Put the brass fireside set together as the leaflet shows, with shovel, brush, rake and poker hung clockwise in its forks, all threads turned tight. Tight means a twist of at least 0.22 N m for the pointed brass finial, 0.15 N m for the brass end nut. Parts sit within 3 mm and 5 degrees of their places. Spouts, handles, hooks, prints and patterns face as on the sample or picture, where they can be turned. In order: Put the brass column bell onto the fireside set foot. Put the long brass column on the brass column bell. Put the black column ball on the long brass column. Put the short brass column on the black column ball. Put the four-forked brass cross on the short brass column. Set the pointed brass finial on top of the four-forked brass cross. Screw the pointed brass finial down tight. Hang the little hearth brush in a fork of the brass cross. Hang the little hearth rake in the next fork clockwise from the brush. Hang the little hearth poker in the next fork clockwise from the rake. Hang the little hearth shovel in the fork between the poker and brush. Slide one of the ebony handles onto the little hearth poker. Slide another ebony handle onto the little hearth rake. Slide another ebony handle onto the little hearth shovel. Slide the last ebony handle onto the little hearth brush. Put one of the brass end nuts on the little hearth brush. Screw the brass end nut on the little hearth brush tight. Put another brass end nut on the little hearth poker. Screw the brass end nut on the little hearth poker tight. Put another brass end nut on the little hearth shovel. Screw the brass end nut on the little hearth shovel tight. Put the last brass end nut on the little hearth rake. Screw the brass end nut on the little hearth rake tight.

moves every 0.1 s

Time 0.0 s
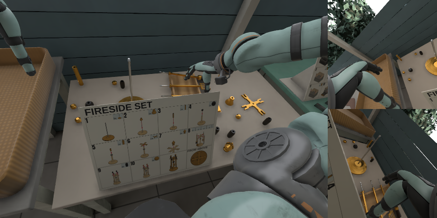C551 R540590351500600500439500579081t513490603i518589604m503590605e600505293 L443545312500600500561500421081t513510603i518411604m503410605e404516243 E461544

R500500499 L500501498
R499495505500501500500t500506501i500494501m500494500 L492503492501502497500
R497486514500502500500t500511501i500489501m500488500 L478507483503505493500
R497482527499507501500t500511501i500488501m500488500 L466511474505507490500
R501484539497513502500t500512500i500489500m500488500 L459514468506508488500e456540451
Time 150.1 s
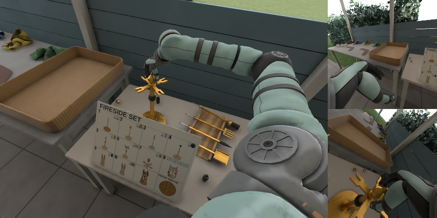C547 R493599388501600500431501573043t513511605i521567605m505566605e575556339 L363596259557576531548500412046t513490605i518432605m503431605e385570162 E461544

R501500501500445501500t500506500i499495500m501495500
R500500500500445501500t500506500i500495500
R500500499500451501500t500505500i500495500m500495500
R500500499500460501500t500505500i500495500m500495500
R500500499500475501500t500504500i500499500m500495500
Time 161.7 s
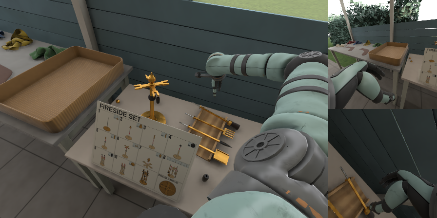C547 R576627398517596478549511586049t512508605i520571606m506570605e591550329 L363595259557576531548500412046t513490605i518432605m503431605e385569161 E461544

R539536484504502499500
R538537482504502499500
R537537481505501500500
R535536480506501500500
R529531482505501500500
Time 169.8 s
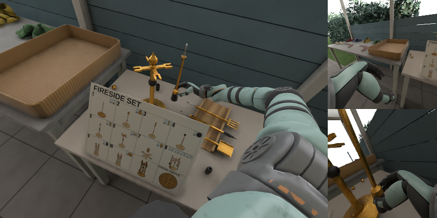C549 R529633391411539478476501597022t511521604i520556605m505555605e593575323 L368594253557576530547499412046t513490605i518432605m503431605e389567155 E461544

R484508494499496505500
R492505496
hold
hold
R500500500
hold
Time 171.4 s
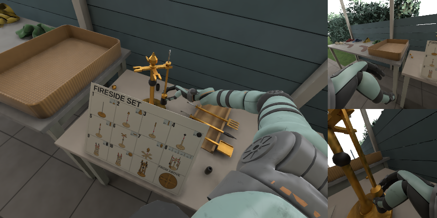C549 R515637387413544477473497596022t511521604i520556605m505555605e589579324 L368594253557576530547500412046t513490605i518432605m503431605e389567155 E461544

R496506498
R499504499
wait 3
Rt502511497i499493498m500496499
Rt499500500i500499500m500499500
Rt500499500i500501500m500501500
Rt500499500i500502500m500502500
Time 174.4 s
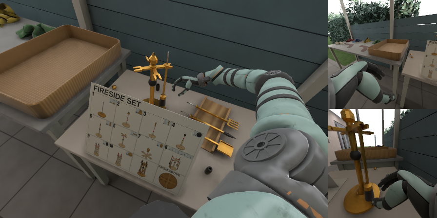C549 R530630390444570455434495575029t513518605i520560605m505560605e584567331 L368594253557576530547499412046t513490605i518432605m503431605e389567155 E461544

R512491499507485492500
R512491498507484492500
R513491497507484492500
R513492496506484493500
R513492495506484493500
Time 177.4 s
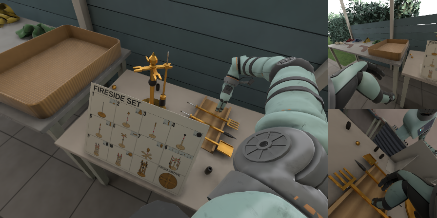C549 R581635371500600500447501416030t513518605i520561605m505560605e588557330 L368594253557576530547499412046t513490605i518432605m503431605e389567155 E461544

R501507499500499501500
R500505499
hold
hold
hold
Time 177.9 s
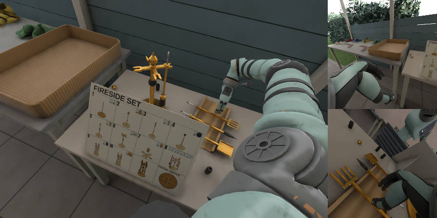C549 R581637371500600500447500415030t513518605i520561605m505560605e587559331 L368594253557576530547499412046t513490605i518432605m503431605e389567155 E461544

R500509501t500506500i500495500m500496501
R500519501500499499500
R500523501t500506500i500495500m500495500
R500523500t500502500i500499500m500499500
R501521500t500507498i500497499m500496498
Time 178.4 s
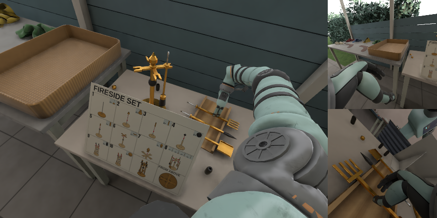C549 R581647372500600500448500415019t513524605i520556605m505556605e582567332 L368594253557576530547499412046t513490605i518432605m503431605e389567155 E461544

R501517500t500502500i500499500m500499500
R501510499t500508498i500496499m500496499
Rt501512496i499493498m500494498
Rt500497500i500500501m500500501
Rt499494501i500501501m500500501
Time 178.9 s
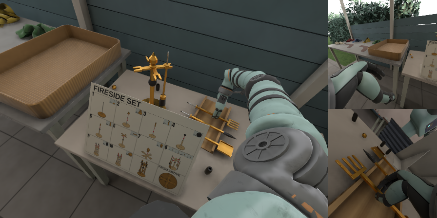C549 R581651372500600500448500415009t513530603i520552605m505552605e579572332 L368594253557576530547500412046t513490605i518432605m503431605e389567155 E461544

Rt500498501
Rt501509498i500497499m500496498
Rt502517495i499493498m500493497
Rt499500501i500496500m500496500
Rt499496501i500501500m500500501
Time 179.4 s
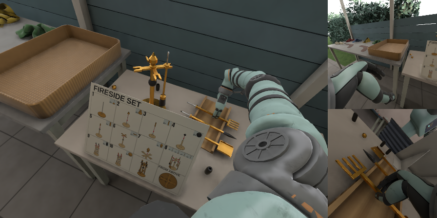C549 R581650372500600500448500415005t513532604i520550605m505550605e579572332 L368594253557576530547500412046t513490605i518432605m503431605e389567155 E461544

Rt500504499i500498499m500498499
R500501500t502514495i499495498m500495497
Rt502516494i499493498m500494497
Rt502515494i499493498m499493497
Ri499492497
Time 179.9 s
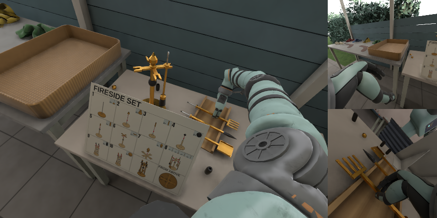C549 R581650372501600500448500415003t513534603i520549605m505549604e579572332 L368594253557576530547500412046t513490605i518432605m503431605e389567155 E461544

Rm499492497
hold
R501499500i499493498m500493497
R501487500
R500473500
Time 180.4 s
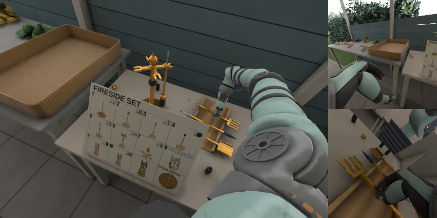C549 R581647372501600500448500415003t514533603i520550605m505549605e581569332 L368594253557576530547499412046t513490605i518432605m503431605e388567155 E461544

R496461503500500502500
R490454507501501504500
R484458510503503510500
R478467513505505515500
R472475514506505517500
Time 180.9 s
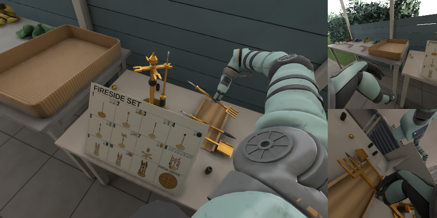C549 R573626378484599507444497417003t514533603i520549605m505549605e587555331 L368594253557576530547499412046t513490605i518432605m503431605e389567155 E461544

R466479513506505518500
R462483510507506517500
R459486508508506517500
R457488505508506517500t501515494i498491497m500493497
R456489502508506516500
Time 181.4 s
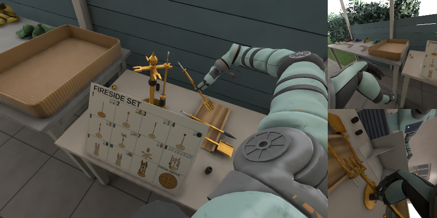C549 R552617384459589521439490422003t514533603i520549605m505549605e590552329 L368594253557576530547499412046t513490605i518432605m503431605e389567155 E461544

R459491500506504511500
R466492499503502505500
R480495499
R494499499
hold
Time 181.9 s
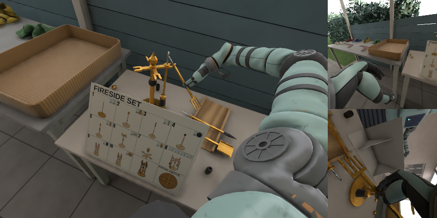C549 R537614384452583527437488424003t514534603i519549605m505549605e590551329 L368594253557576530547499412046t513490605i518432605m503431605e389567155 E461544

hold
R500500499 B499499500
B492495499
B479488498
B466481497
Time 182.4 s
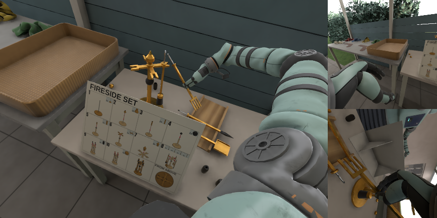C550 R539614383452583527436488424003t514534603i519549605m505549605e591550328 L369595253558576530547499412046t513490605i518432605m503431605e389567154 E461544

B458477496
B457476496
B463479497
B475486498
B490494499
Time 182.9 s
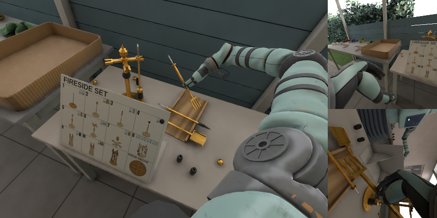C549 R536614384451583527437488424003t514534603i519549605m505549605e588551329 L367593253557577530547500412046t513490605i518432605m503431605e386567156 E461544

hold
hold
hold
hold
hold
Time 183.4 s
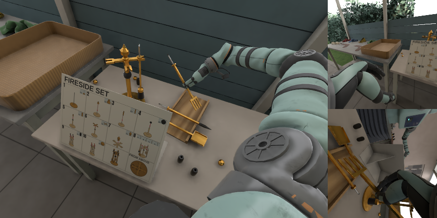C549 R537614384451583527437488424003t514534603i519549605m505549605e590551329 L368594253557576530547500412046t513490605i518432605m503431605e388567155 E461544

hold
hold
hold
hold
R491496493504501503500
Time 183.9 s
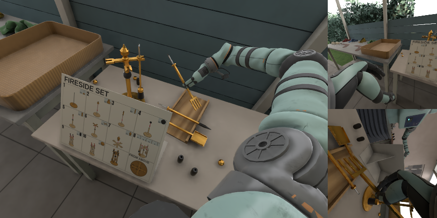C549 R537614384452583527437488424003t514534603i519549605m505549605e590551329 L368594253557576530547499412046t513490605i518432605m503431605e389567155 E461544

R479493488508502506500
R473492486511504509500
R470493485513505511500
R469494485514505511500
R468496485514506510500
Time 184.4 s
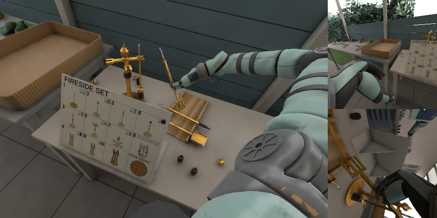C549 R520610378442565550432494427003t514534603i519549605m505549605e596545324 L368594253557576530547499412046t513490605i518432605m503431605e389567155 E461544

R468497486514507510500
R469498487514507510500
R469500487514507510500
R469501487514507509500
R470503488514508509500
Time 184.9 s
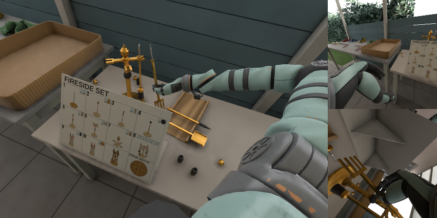C549 R503608372441539571423500436003t514534603i519549605m505549605e599552322 L368594253557576530547499412046t513490605i518432605m503431605e389567155 E461544

R470503488514509509500
R471504489514509508500
R471504491514509508500t500515494
R471505491514510509500
R472506492513511508500
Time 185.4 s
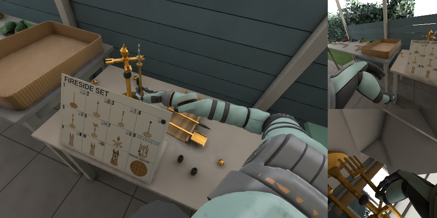C549 R487610368452510587413502451003t514534603i519549605m505549605e595590312 L368594253557576530547499412046t513490605i518432605m503431605e389567155 E461544

R474507493510509506500
R476507494507506504500
R484506498
R494504502
hold
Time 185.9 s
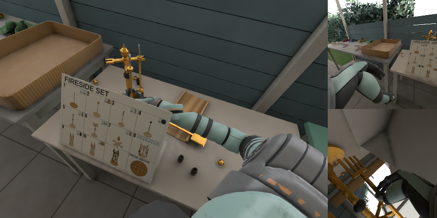C549 R479612368458501591409502458003t514534603i519549605m505549605e583609304 L368594253557576530547499412046t513490605i518432605m503431605e389567155 E461544

hold
hold
hold
R499502503501502499500
R498503507502504497500
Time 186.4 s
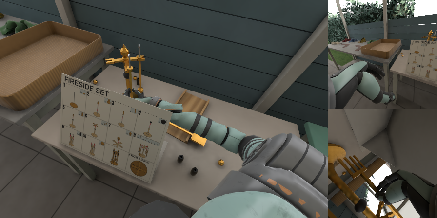C549 R478613369460501592408503460003t514534603i519549605m505549605e582609304 L368594253557576530547499412046t513490605i518432605m503431605e389567155 E461544

R497504510
R497504511
R497504511
R498504510
R497504510
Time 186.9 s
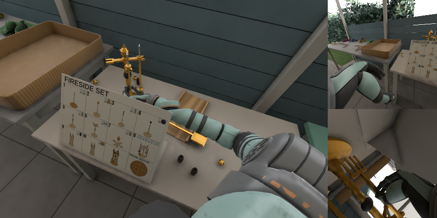C549 R476615375461500592408505461003t514534603i519549605m505549605e578609307 L368594253557576530547500412046t513490605i518432605m503431605e389567155 E461544

R497504510
R499505507
R500505503
hold
hold
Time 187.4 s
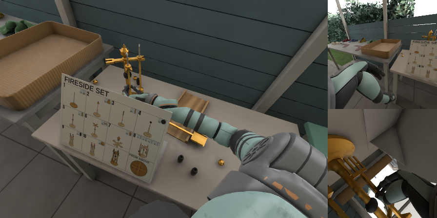C549 R475617378461501592408505461003t514534603i519549605m505549605e576609309 L368594253557576530547500412046t513490605i518432605m503431605e389567155 E461544

hold
hold
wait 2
R501501500t500512495i499493498m500494498
Rt500505498i500497499m500498499
Rt500499500i500501500m500501500
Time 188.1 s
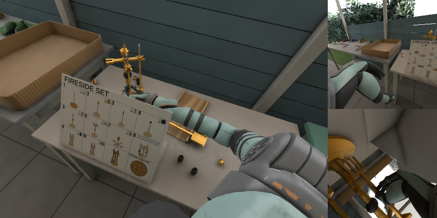C549 R476617378461501592408505461004t514533604i520550605m506549605e576609309 L368594253557576530547499412046t513490605i518432605m503431605e389567155 E461544

R500500499t500499500
Rt500498500i500502500m500502500
Rt500498500i500502500m500502500
Rt500497500i500503500m500503500
Rt500497500i500501500m500502500
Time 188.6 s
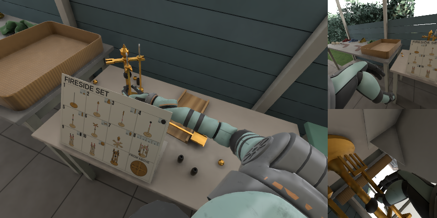C549 R475617378461501592408505461011t514530604i520553605m506553605e576609309 L368594253557576530547500412046t513490605i518432605m503431605e389567155 E461544

Rt499496501
hold
Rt499497501
hold
Rt500499500i500501500
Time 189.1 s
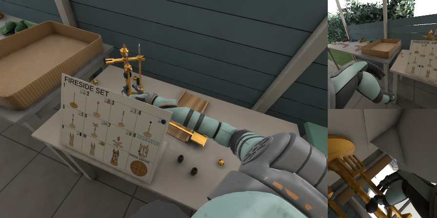C549 R475617378461501592408505461015t513526605i520553605m506553605e576609309 L368594253557576530547500412046t513490605i518432605m503431605e389567155 E461544

hold
hold
hold
hold
hold
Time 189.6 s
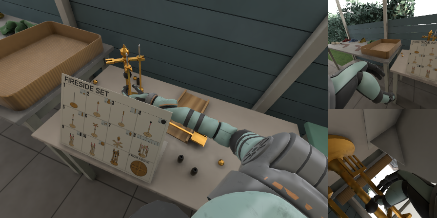C549 R475617378461501592408505461016t513525605i520554605m506553605e576609309 L368594253557576530547500412046t513490605i518432605m503431605e389567155 E461544

hold
hold
hold
R506498489
R513496479
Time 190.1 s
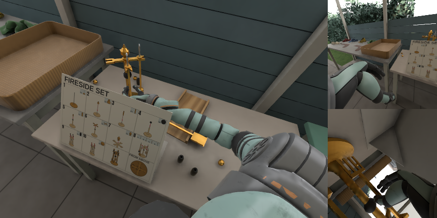C549 R477616374461501592408505461016t513525605i520554605m506553605e577609307 L368594253557576530547499412046t513490605i518432605m503431605e389567155 E461544

R527495479500499500500
R540496484499497500500
R548498493
R550500501
R550502507
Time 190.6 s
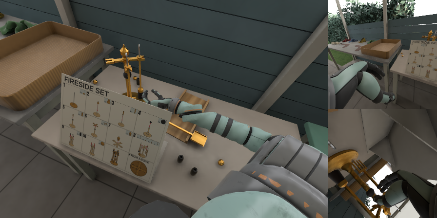C549 R499615370459502591409505459016t513525605i520554605m506553605e596601300 L368594253557576530547500412046t513490605i518432605m503431605e388567155 E461544

R549503511
R549503513501501500500
R547503512501502500500
R538503508501502500500e515485491
R527502505501502500500e510490493
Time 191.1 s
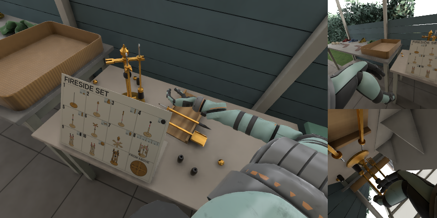C549 R522616375460501592409505460016t513525605i520554605m506553605e608589294 L368594253557576530547500412046t513490605i518432605m503431605e388567155 E461544

R515501502e505496495
Re502499498
hold
hold
R500500500
R500496500e499498498 L501496499e501495500
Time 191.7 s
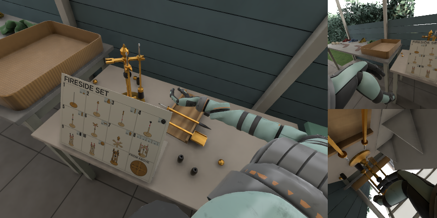C549 R526616375461501592408505461016t513525605i520554605m506553605e610588293 L368594253557576530547500412046t513490605i518432605m503431605e389567155 E461544

R501489500501500501500e499494496 L501488499e501489500
R501481499e500487496 L501481499e502483500
R501477498e501482497 L501477499e501479500
R500474499e501480498 L500474499e501477500
R500478500e500481499 L500478499e501479500
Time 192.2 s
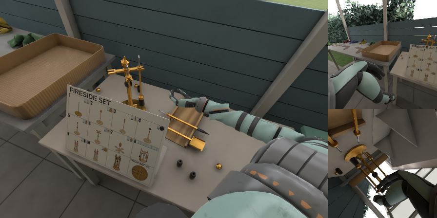C548 R523615379461500592408505461016t513525605i520554605m506553605e607590295 L365593256557576530547500412046t513490605i518432605m503431605e386566159 E461544

R500482500e500482499 L501482500e502481500
R501483500e500482499 L500483500e502482500
R501481499e500481499 L500481500e501481501
R500482499e499482499 L500482500e502481501
R500483500e499482499 L500482499e502481500
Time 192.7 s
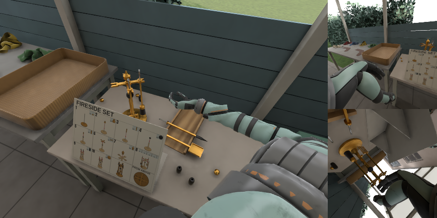C546 R519615383461500592408505461016t513525605i520554605m506553605e603592299 L362594260557576530548500412046t513490605i518432605m503431605e384568163 E461544

R500483500e499482499 L500482500e501481500
R500484499e499483498 L500484500e501482501
R500488499e497485497 L500489500e502484501
R500496500499500499500e497492498
Re499498499
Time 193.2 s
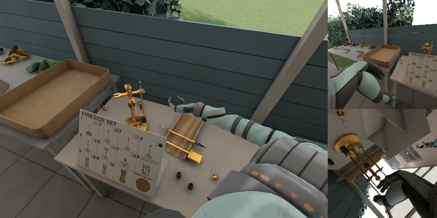C545 R516620386460500592408505460016t513525605i520554605m506553605e599597301 L359598263557576531548500412046t513490605i518432605m503431605e382573167 E461544

hold
L500499500
hold
hold
B500500498
